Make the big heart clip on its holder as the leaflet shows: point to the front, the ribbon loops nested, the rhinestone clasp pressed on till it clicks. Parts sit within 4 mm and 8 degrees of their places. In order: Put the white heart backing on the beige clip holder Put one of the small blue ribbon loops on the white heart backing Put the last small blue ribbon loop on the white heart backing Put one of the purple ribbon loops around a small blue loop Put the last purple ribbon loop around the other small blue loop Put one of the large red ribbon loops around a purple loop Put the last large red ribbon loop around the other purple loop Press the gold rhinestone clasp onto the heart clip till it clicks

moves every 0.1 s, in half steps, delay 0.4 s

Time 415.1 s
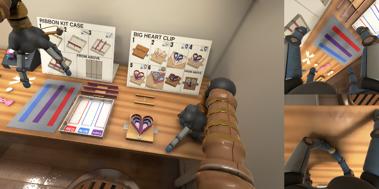C548 R565642321500600500438500578020t500480663i646500657m500520663r355500658e523549228 L397603372500600500598500481196t500610679i610500679m500390679r390500679e400551270

R500438500i492500505r508500506
R496434500498506501500i492500505r508500505
R483434497498520501500i492500505r506500504
R466448493500538500500i493500504r504500502
R449474490500558500500i494500504r504500502e494496476
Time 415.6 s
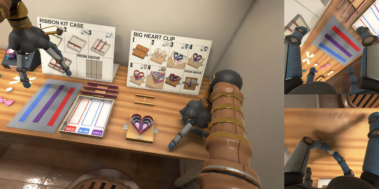C548 R565633321500600501438500578019t500481662i635500666m500519662r365500667e523549227 L397603372500600500598500481196t500610679i610500679m500390679r390500679e400551270

R437492487498572501500i494500503
R433498486498576501500r504500502
R434500486500578500500r504500502
R433500486501578502500
R433500486501576502500
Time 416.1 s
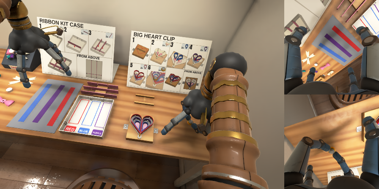C548 R556620320500600500469500595019t500481662i624500673m500519662r374500672e521548222 L397603372500600500598500481196t500610679i610500679m500390679r390500679e400551270

R433500486501576502500
R434500486500576500500
R434498486500576500500
R435498487501576502500
R440500488501572502500
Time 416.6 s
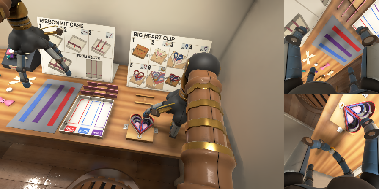C548 R538620316500600500541500591019t500481662i621500674m500519662r378500674e515546215 L397603372500600500598500481196t500610679i610500679m500390679r390500679e400551270

R442500489501566502500e475492487
R443500486501566502500e487492486
R443500486501566502500e495494485
R451510489500558500500e502496490
R460528489500546500500e506498495
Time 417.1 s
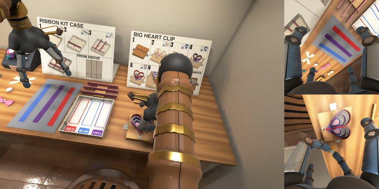C548 R520620313500600500591500542019t500481662i621500674m500519662r378500674e506544211 L397603372500600500598500481196t500610679i610500679m500390679r390500679e400551270

R475536494501528502500e506500499
R491536495501510502500e505502502
R499524498
R501510497
hold
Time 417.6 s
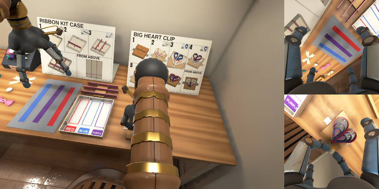C548 R507624311500600500600500490019t500481662i621500674m500519662r378500674e504543207 L397603372500600500598500481196t500610679i610500679m500390679r390500679e400551270

hold
R499502498500502500500
R497506499
R500508500
R502508499
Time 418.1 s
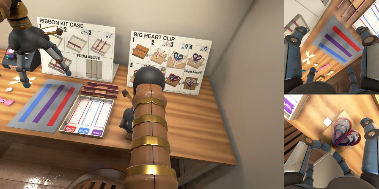C548 R506629310500600500599500488019t500481662i621500674m500519662r379500674e505543208 L397603372500600500598500481196t500610679i610500679m500390679r390500679e400551270

R502508499
R499506498
R499506498
R501506497
R501506497
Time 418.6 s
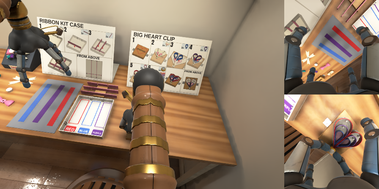C548 R506631311500600500599500487019t500481662i621500674m500519662r379500674e505543208 L397603372500600500598500481196t500610679i610500679m500390679r390500679e400551270

R501506497
R499506498
hold
hold
hold
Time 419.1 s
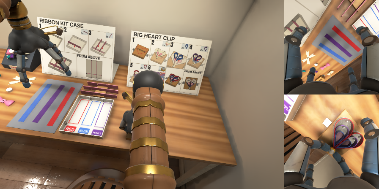C548 R506632311500600500599500487019t500481662i621500674m500519662r379500674e505543208 L397603372500600500598500481196t500610679i610500679m500390679r390500679e400551270

R499500498
R501496497
R501494497
R500494500
hold
R501496497
R501498497
